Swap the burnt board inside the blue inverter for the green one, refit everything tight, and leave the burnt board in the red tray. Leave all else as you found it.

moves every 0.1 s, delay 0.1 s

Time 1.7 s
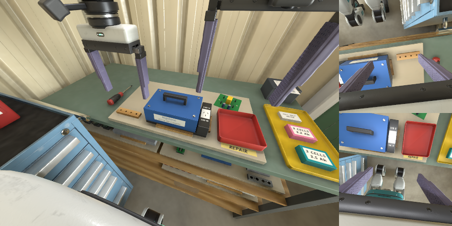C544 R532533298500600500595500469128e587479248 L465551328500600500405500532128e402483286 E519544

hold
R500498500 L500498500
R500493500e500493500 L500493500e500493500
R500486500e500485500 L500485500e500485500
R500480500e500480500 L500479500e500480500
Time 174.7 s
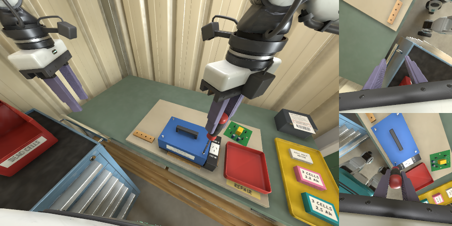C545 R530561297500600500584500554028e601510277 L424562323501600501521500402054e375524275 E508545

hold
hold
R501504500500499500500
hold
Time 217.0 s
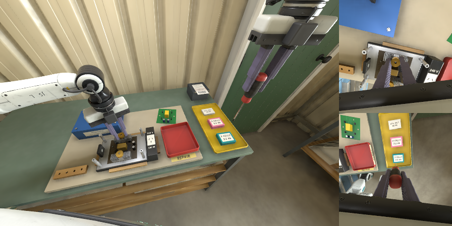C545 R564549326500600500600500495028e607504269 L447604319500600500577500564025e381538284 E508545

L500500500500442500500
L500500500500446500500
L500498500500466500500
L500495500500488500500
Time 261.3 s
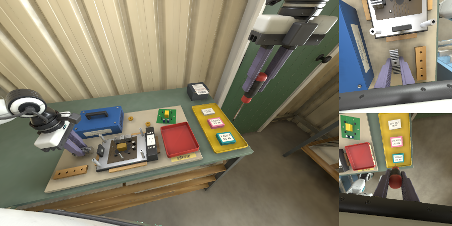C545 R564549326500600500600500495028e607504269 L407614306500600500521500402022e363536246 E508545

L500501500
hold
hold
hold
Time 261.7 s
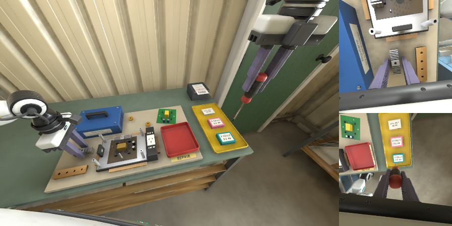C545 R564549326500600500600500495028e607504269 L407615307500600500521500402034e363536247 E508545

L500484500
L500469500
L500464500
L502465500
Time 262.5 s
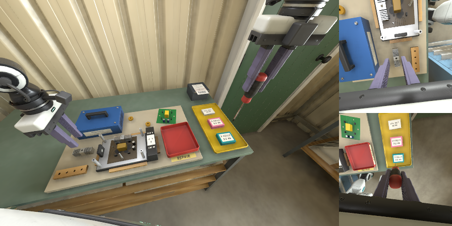C545 R564549326500600500600500495028e607504269 L412594308500600501521501402034e363535249 E508545

L548499515
L549500516
L549501515
L546502515
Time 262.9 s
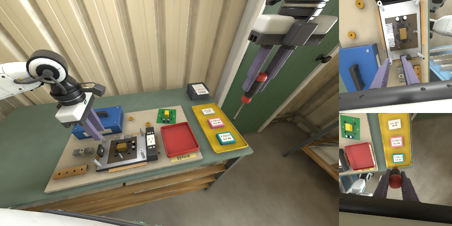C545 R564549326500600500600500495028e607504269 L433593315499600500521500402034e371537270 E508545

L535508511
L523513507
L511510503
hold
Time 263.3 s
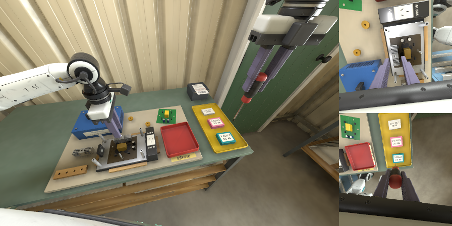C545 R564549326500600500600500495028e607504269 L447597319499600500521500402034e381539284 E508545

hold
hold
L500509500
L500517500
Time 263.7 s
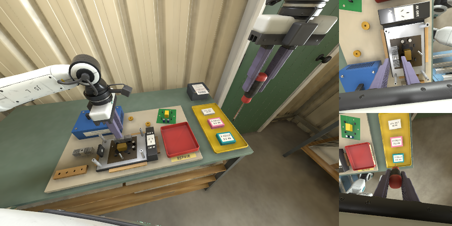C545 R564549326500600500600500495028e607504269 L447598319500600500521500402034e381540285 E508545

L500518501
L500516500
L500516500
L500515500
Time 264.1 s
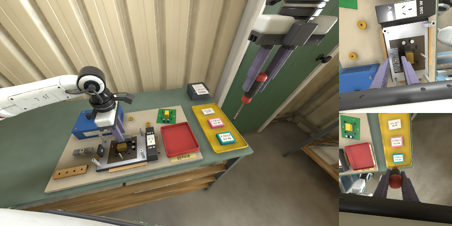C545 R564549326500600500600500495028e607504269 L447606319500600500521500402034e381542284 E508545

L500509500
hold
hold
L500499500500500500466
hold
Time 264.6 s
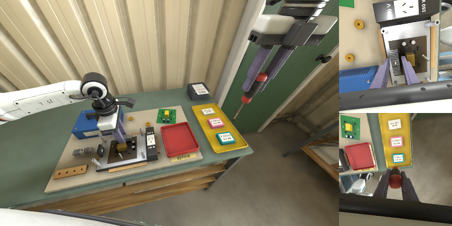C545 R564549326500600500600500495028e607504269 L447609319500600500521500402034e381544284 E508545

hold
hold
hold
hold
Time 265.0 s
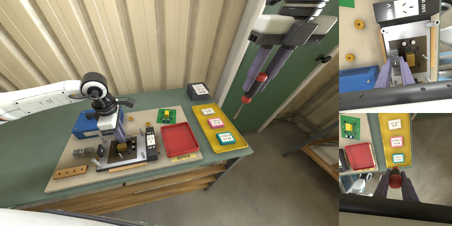C545 R564549326500600500600500495028e607504269 L447609319500600500521500402022e381544284 E508545

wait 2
L500485500e498490500
L500469500e500486502
L500463501e500486502
L500466504e504489505
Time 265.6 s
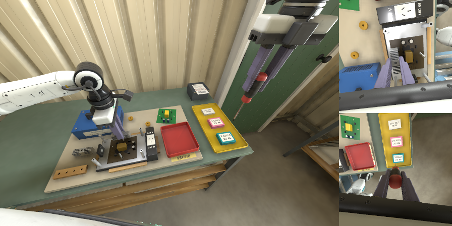C545 R564549326500600500600500495028e607504269 L447598320500600500521500402022e381539284 E508545

L502474514e509492510
L505482526
L507490538
L508499545
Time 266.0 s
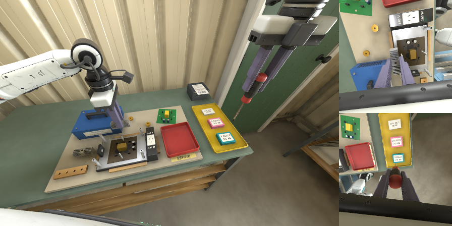C545 R564549326500600500600500495028e607504269 L449590328500600499521499402022e385537288 E508545

L507508538
L505515526
L502521514
L500526506
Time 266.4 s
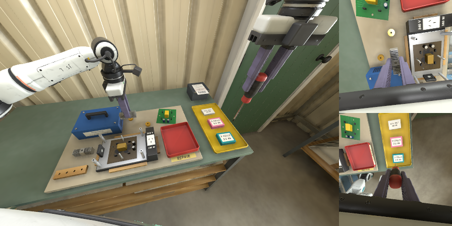C545 R564549326500600500600500495028e607504269 L451594342500600499521499402022e394538296 E508545

L500527501
L500528500
L500528500
L500526500
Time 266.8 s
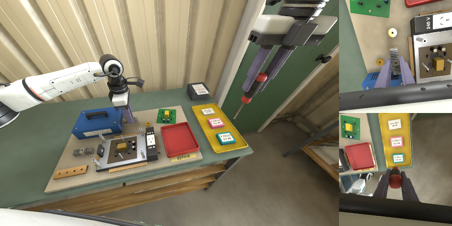C545 R564549326500600500600500495028e607504269 L451606343500600500521500402022e394543295 E508545

L500518500
L500510500
L500506500
L500506500500500499512
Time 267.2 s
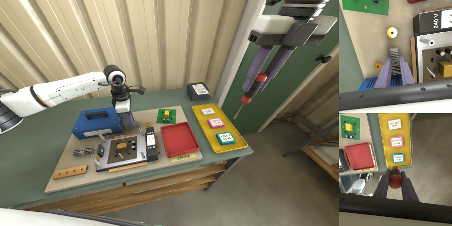C545 R564549326500600500600500495028e607504269 L451614343500600500521500402022e394546295 E508545

hold
hold
hold
hold
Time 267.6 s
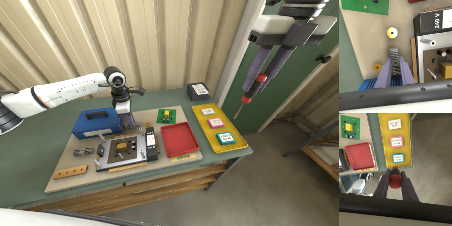C545 R564549326500600500600500495028e607504269 L451615343501600500521500402026e394547295 E508545

hold
hold
hold
L500483500
L500466499
